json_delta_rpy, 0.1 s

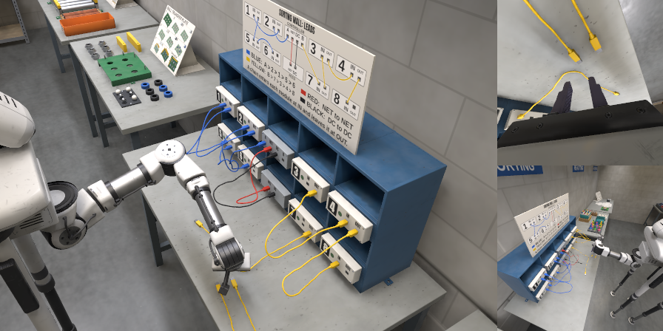R 659 -212 91, 24 42 -87, -87 49 0, 32. Base. Camera 279 -976 1173, 39 68 -62, 87 -50 0

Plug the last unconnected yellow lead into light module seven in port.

{"arm": {"position": {"x": 0.1, "y": -3.3, "z": -9.9}, "rotation": {"roll": 0.0, "pitch": 0.1, "yaw": 2.0}}}
